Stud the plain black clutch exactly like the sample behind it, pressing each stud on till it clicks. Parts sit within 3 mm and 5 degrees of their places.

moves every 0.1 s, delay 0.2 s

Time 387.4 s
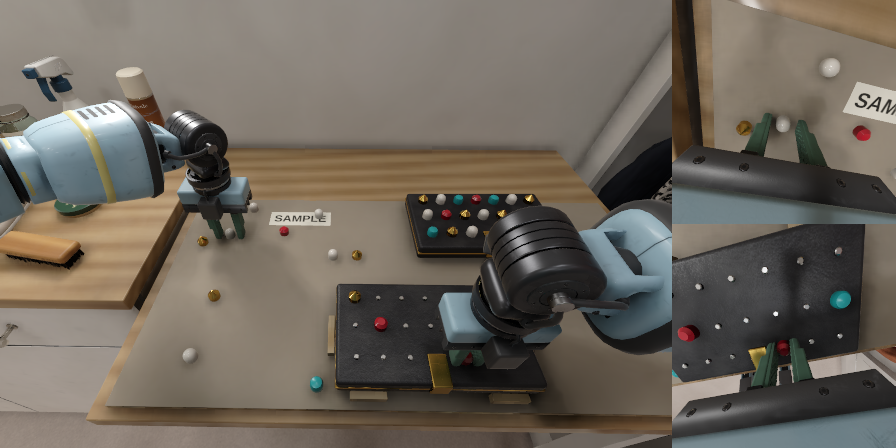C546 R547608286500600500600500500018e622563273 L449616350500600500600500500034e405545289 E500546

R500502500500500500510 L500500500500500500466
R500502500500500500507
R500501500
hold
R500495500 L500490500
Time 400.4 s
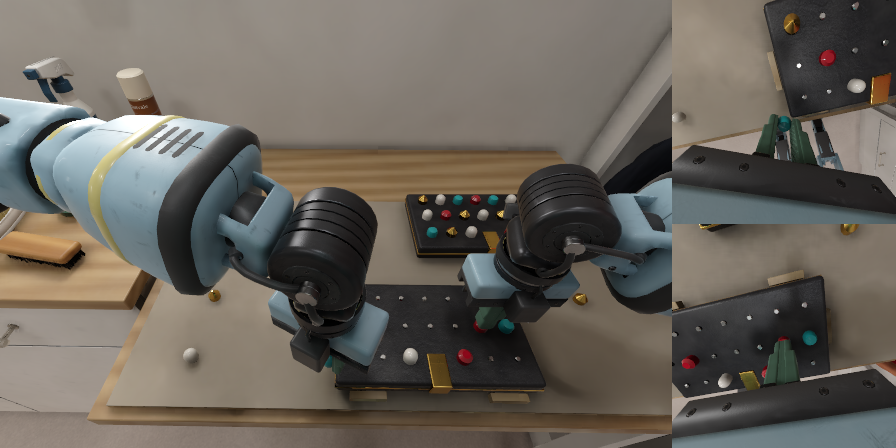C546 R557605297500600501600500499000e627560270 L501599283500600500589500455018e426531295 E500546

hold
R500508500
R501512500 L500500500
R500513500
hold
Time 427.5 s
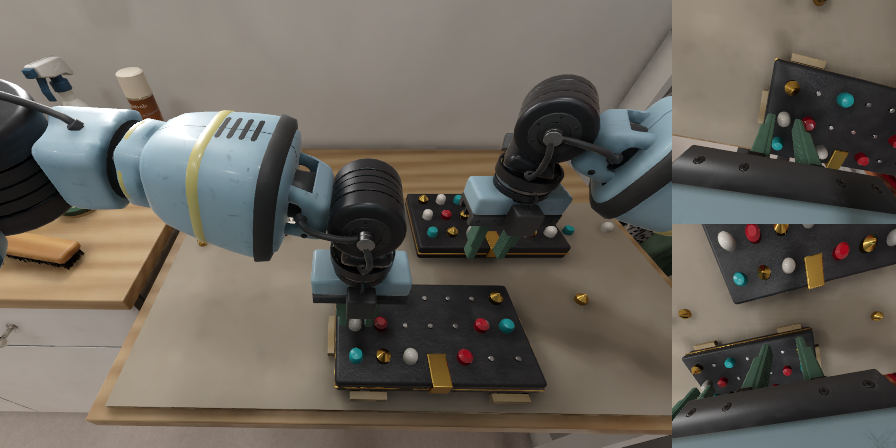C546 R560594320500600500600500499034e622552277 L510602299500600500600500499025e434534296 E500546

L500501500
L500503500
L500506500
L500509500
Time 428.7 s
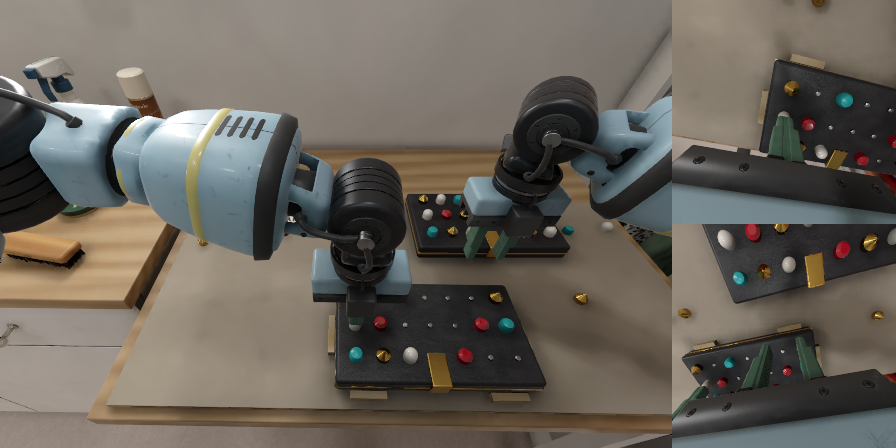C546 R559594320500600500600500499034e622552277 L510603299500600500600500499000e435534297 E500546

R464501505 L459490520
R463501505 L454496522
R463502506 L454499522
R463502506 L454500522500499500500e461501487
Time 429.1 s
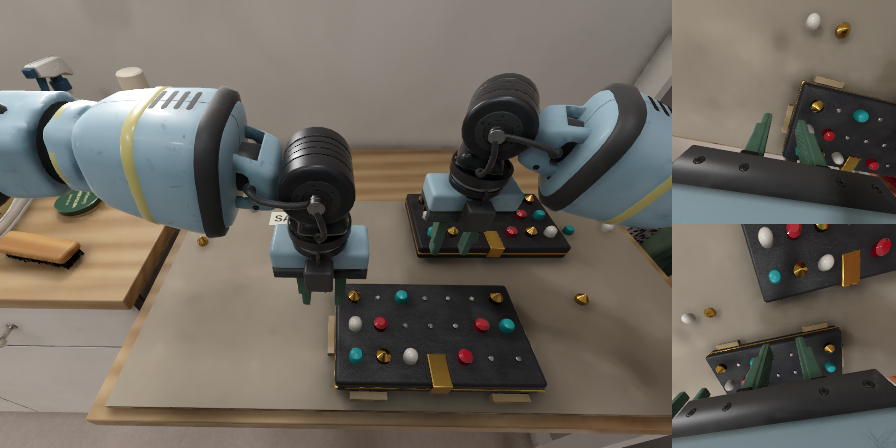C546 R545594322500600500600500499034e612552284 L496598306500600500600500499034e423532294 E500546

R464502506501499500500 L453500522e463499485
R464502506 L453499522e465501484
R464502506 L455499522e469501484
R463502506 L454500522500500500500
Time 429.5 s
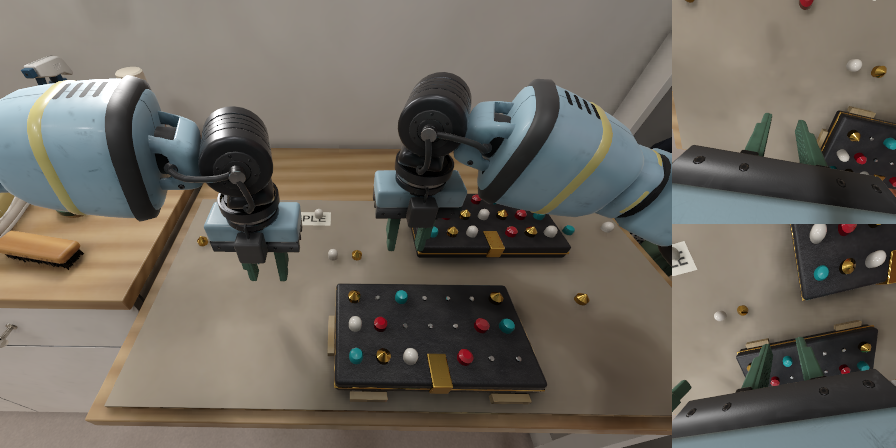C546 R529595325500600500600500500034e598553291 L475598315500600500600500500034e406532288 E500546

R464501507 L454499523
R464502506 L454500523
R464502506 L454500522
R463502506 L453500522
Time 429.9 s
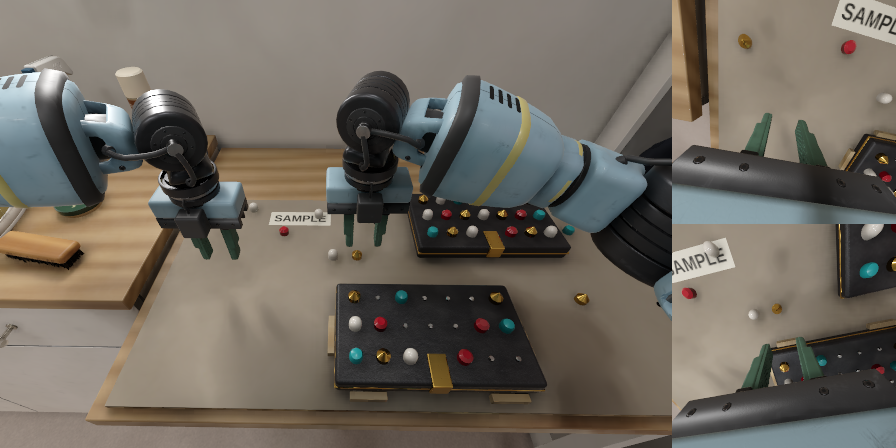C546 R512596327500600500600500500034e583552296 L454597325500600500600500500034e393533281 E500546

R464502506 L454500522e487500489
R465502505 L457500522
R469501505 L462499519
R476501504 L469500514
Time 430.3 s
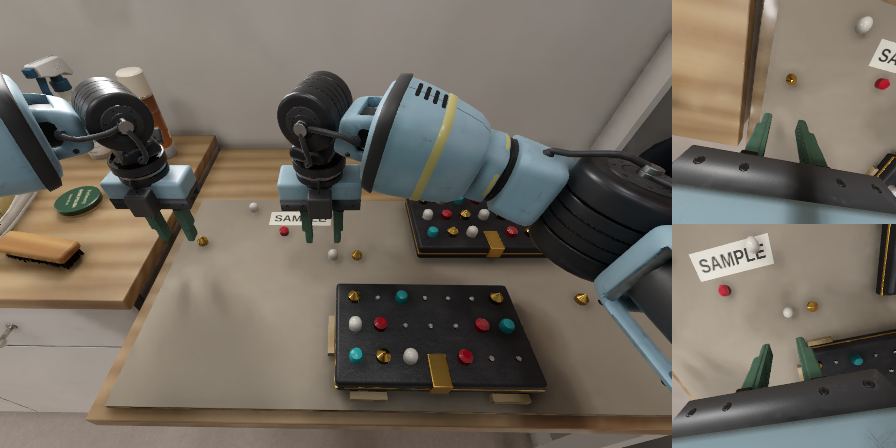C546 R496597330500600500600500500034e567551297 L433597335500600500600500500034e385535276 E500546

R483501503 L478500511
R492501502 L489500506
R498500501
hold
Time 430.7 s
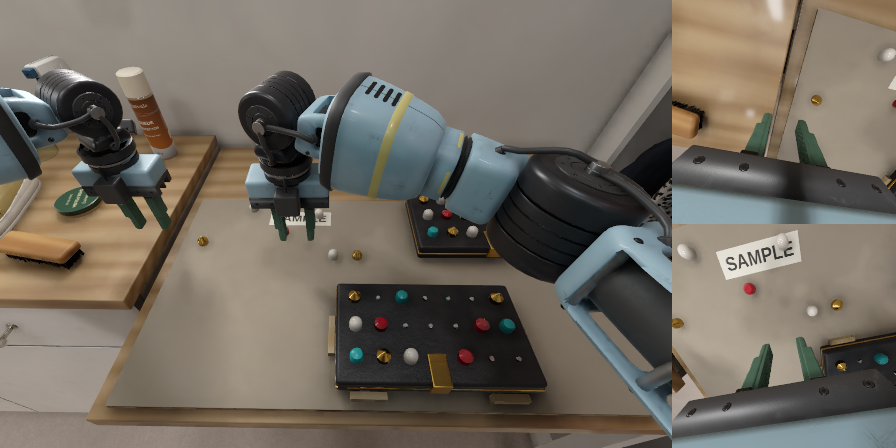C546 R486597331500600500600500500034e555550297 L421597340500600499600500500034e383536274 E500546

hold
hold
B502495499
B504487499
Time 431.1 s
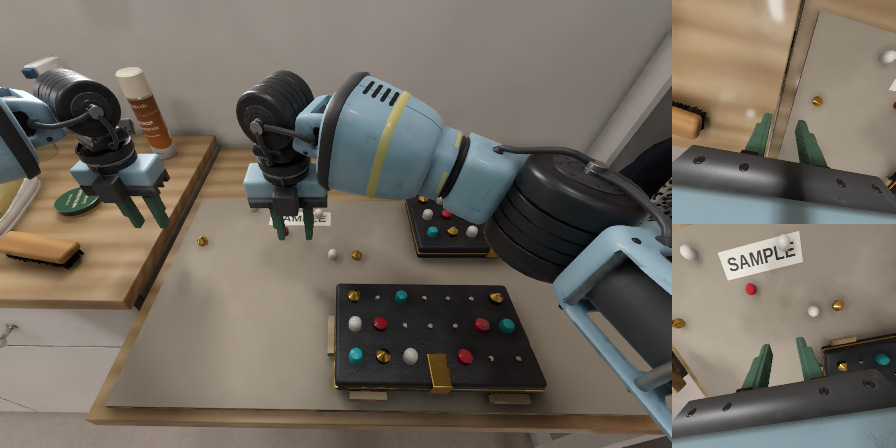C546 R486597332500600500600500500034e554550297 L421597340500600500600500500034e383536274 E500546

B507479498
L503499501 B508475498
B508475498
B507480498
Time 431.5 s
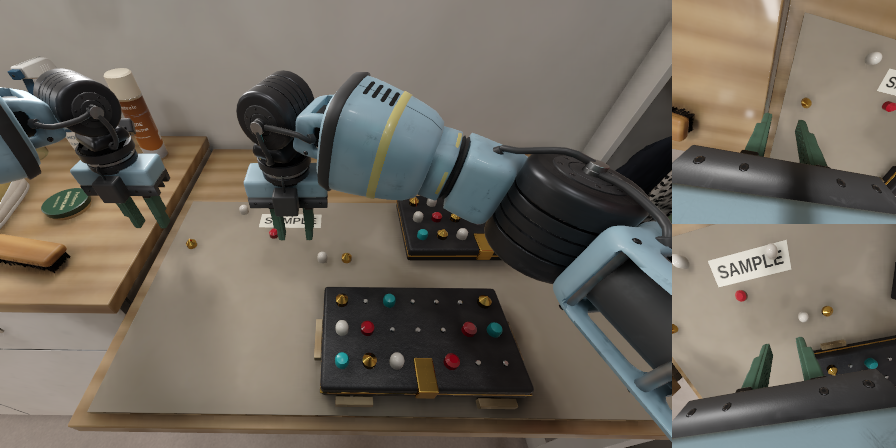C546 R486597332500600500600500500034e553550296 L421597340500600500600500500034e382536273 E500546

B504488499
R498500499
hold
hold
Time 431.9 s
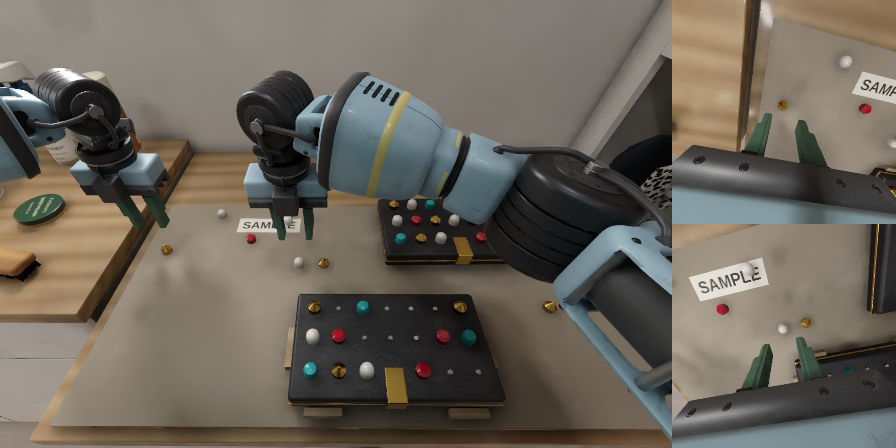C546 R486597332500600500600500500034e553550296 L421597340500600499600500500034e382536273 E500546

hold
hold
hold
hold
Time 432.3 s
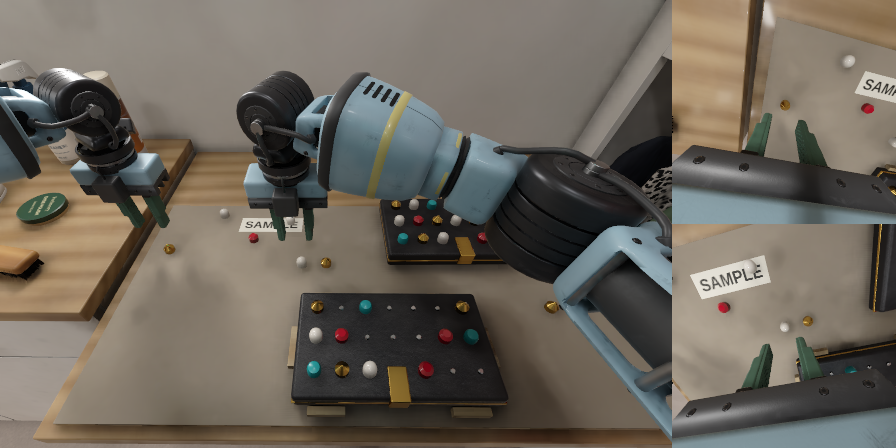C546 R486597332500600500600500500034e554550297 L421597340500600500600500500034e383536274 E500546

R500513500
R501527501
R501533501
R501530502
